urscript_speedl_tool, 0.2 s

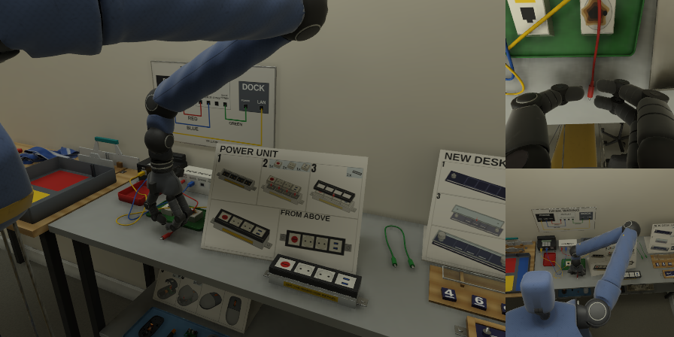R -253 558 923, 0 100 0, 86 0 -52, 16, tips 0 -20 158, 15 19 160, -15 18 160. Base. Camera 593, 0 38 92, 100 0 0

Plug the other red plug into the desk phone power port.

speedl(in_tool([-0.002, 0.003, 0.018, 0.01, 0.07, 0.06]), a=5)
rq_move(228)
set_thumb([0.000, 0.006, -0.001])
set_index([0.000, 0.000, 0.000])
set_middle([0.000, 0.000, 0.000])
set_base([0.000, 0.000, 0.00])
